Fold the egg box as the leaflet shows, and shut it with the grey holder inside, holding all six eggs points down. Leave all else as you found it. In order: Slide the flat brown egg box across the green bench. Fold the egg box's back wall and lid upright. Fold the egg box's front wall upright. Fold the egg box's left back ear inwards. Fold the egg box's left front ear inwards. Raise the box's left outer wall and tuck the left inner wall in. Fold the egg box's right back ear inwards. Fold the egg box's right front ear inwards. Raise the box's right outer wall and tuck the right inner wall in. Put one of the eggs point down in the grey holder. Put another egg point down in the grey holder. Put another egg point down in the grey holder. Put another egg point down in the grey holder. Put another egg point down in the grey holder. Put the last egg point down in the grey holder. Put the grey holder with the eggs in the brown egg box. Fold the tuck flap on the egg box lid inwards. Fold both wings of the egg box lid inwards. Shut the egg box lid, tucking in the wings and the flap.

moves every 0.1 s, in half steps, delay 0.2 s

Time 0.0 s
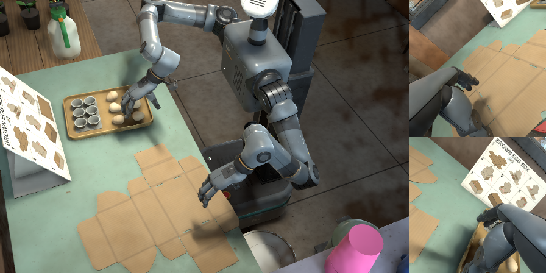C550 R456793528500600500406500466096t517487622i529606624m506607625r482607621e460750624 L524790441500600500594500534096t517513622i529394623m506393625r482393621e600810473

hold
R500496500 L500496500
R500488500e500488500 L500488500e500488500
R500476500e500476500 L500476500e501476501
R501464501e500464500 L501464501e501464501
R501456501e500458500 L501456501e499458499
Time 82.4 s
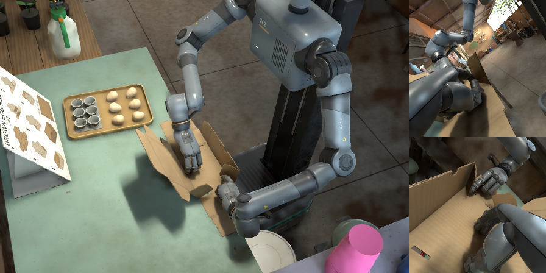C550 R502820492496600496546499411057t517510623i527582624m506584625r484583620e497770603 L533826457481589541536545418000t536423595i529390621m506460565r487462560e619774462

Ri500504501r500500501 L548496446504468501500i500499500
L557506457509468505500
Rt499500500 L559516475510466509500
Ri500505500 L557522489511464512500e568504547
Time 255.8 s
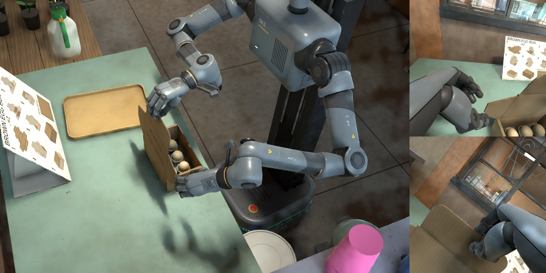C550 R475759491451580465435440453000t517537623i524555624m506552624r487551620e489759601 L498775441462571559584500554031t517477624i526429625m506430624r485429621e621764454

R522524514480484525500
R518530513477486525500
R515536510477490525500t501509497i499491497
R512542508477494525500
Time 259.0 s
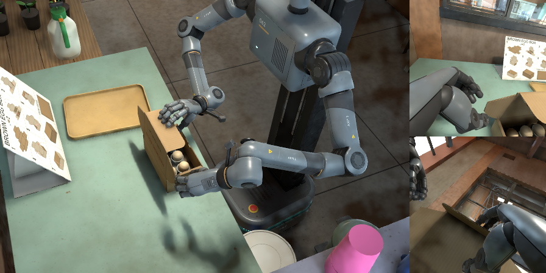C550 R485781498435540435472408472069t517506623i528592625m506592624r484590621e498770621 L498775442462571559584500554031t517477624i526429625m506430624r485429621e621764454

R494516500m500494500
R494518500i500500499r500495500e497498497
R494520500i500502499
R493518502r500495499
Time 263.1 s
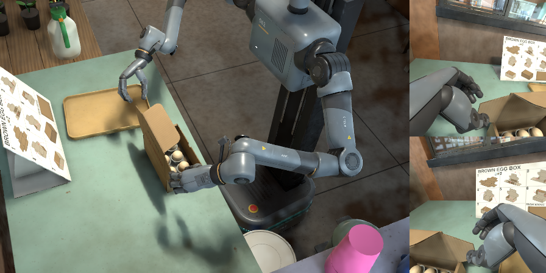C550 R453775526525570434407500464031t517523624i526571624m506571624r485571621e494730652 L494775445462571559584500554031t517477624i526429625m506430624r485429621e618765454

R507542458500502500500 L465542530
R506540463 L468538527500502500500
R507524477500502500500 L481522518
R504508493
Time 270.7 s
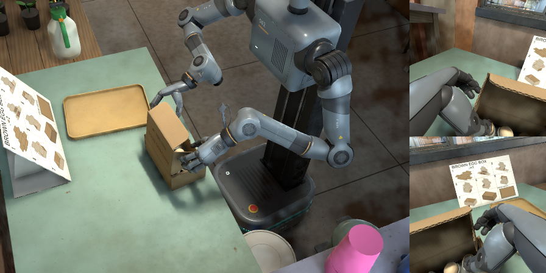C550 R479784513488571430401500516055t517511623i527582625m506582625r484582621e498766631 L499784472438571534548500588054t517489623i527418625m506418625r484418621e625786481

hold
Ri500495500
R499498504t500497500i500498500m500503500r500503500 L504498498t500503500i500502500m500497500r500497500
R485492535499498501500t500495500i500501500m500505500r500505500e501476541 L521490470t500505500i500498500m500495500r500495500
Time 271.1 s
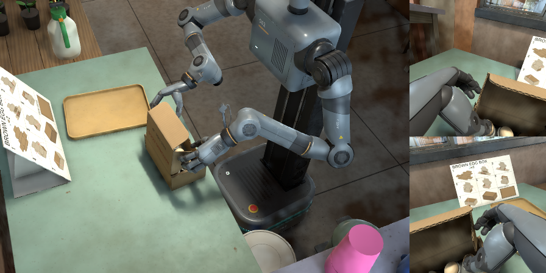C550 R479784513489571430401500516055t517511623i527582625m506582625r484582621e498766631 L499784472438571534548500588054t517489623i527418625m506418625r484418621e625786481

R471482563499496504500i500503500e506454575 L539482444497504503500i500497500
R470478564499492510500i500504500r500503500 L538478442491510508500i500496500
R475478547498488514500i500504500 L524478457485514514500i500496500
R477482525497482521500 L508480470481518518500
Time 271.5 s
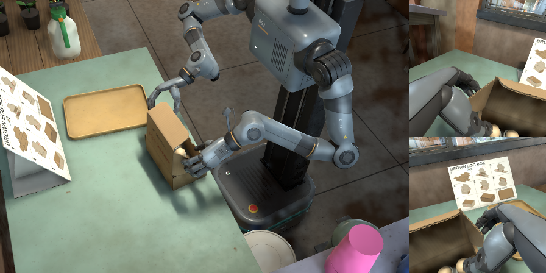C550 R476783520489570430401499515061t517507623i527583625m506586625r484586621e499761639 L503783466438570534549501587060t517492623i527417625m506414625r484414621e630784479

R479484511497478527500 L500482479478520518500
R479484506498476530500 L495482485477522520500
R482484505496478529500 L495482488476522521500e523468475
R482482505496478529500 L496482486477522523500
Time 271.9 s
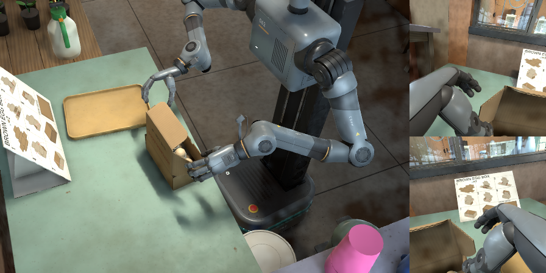C550 R471778527487567427401483502064t517506623i527587625m506587625r484587621e501753651 L506778459434568534559518578063t517493623i527413625m506413625r484413621e638778475

R483482504496476529500e509474524 L496482486477522523500
R482484505496476529500 L493482486477522523500
R482484505496476529500 L493482486477522520500
R482482505496476529500 L493482486477522520500
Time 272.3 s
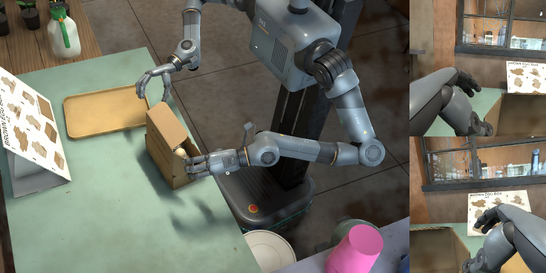C550 R466774528486562423410460484064t517506623i527587625m506587625r484587621e504747658 L505773456429562534567544560064t517493623i527413625m506413625r484413621e643768467

R483482504497476527500e530534508 L494482489479522521500
R486484501497476527500e549574498 L491488492477524523500
R484486500496476529500 L490492494477524523500
R484494500497478527500 L489498498479522521500
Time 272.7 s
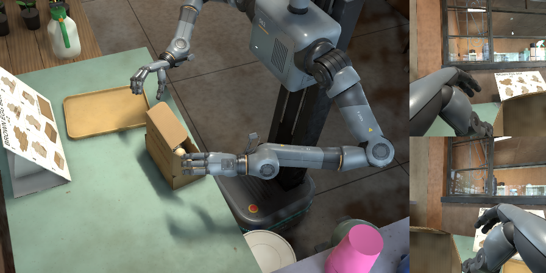C550 R463770528487558419422443472064t517506623i527587625m506587625r484587621e508749660 L503770453427558536568560542064t517493623i527413625m506413625r484413621e643758459

R486504501497480524500 L486506504480520520500
R491506495496478526500 L483510507480520520500
R496506486496476529500 L483510507477522520500
R497508482496476529500 L483510507477524520500
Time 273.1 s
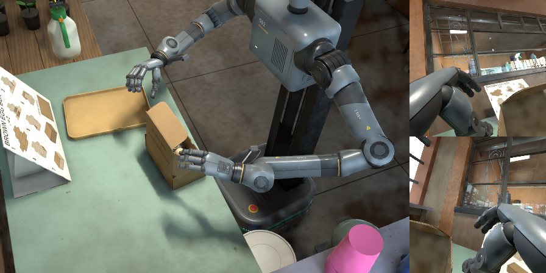C550 R460769528490553416443427461064t517506623i527587625m506587625r484587621e530782644 L500769453424552539561577516064t517493623i527413625m506413625r484413621e636750451

R495510482496478529500 L482512508477522520500
R496508483496476529500 L482510508479522521500
R496506483496476529500 L482510508479522521500
R496508483497478527500 L488508505485516514500
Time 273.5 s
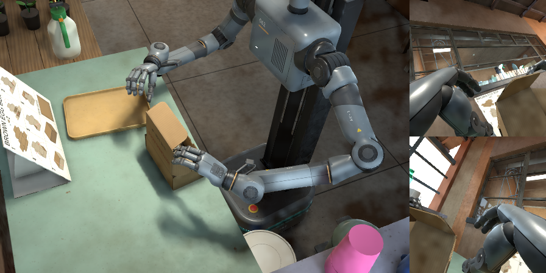C550 R459771524493549413468416456064t517506623i527587625m506587625r484587621e531788631 L497772454424548543550586492064t517493623i527413625m506413625r484413621e626750447

R496510483497478527500
R498504490497484519500
R500500497
hold
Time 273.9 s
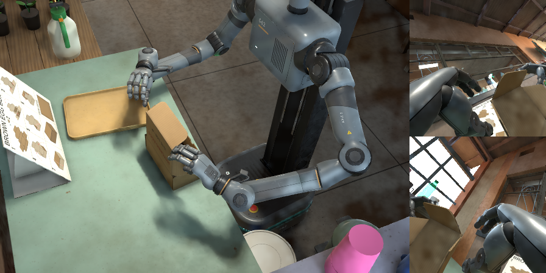C550 R458772521499545411493411455064t517506623i527587625m506587625r484587621e526788624 L494773455424546547541589480064t517493623i527413625m506413625r484413621e621751446

hold
R512506487503508500500 L498504517500486500500
R524510473503518500500 L501506533500472500500
R527506478503528500500 L506502532500466497500
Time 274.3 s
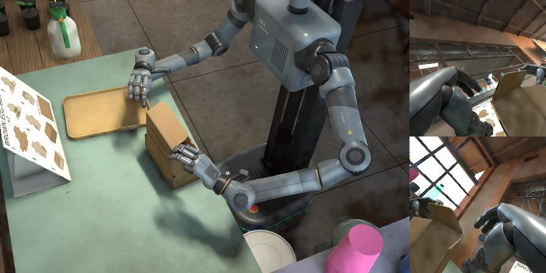C550 R458772520499545411495411455064t517506623i527587625m506587625r484587621e525788624 L495773455424546547541589480064t517493623i527413625m506413625r484413621e621751446

R524502491504534498500 L509498524498464493500
R521502494507536498500 L507500519497464492500
R518502492510534498500e531502525 L504500517498466490500
R522500482515524495500e480482547 L499500526498476485500
